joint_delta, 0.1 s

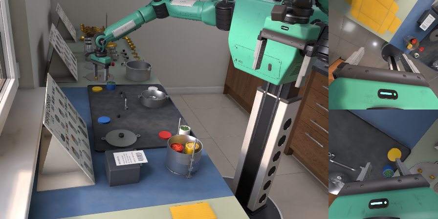R joints 72 80 -105 66 -78 59 -34, 460 -748 868, 0 1 -100, 30 -95 -1, 72. L joints 111 59 -87 104 -73 107 -132, 532 330 1287, 0 0 -100, 0 -100 0, 110. Torso joints 736. Base. Camera 1168 691 1504, -57 -68 -46, -80 60 10

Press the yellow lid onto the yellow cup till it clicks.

R471454470382584471380500 B500500500
